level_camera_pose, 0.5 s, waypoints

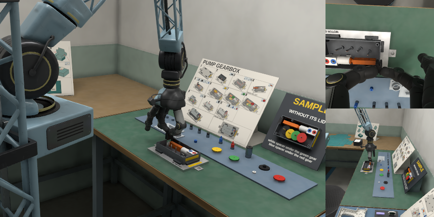R 52 515 1262, 2 100 0, -62 1 79, 5, tips 0 -16 158, 30 95 176, 0 12 160, -30 95 177. Camera 579, 2 32 95, 100 -5 0
R513629566502600500438501579005t500500500i500500500m500500500r500500500

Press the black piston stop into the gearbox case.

R513630566502600500438501579000t500510494m500485492
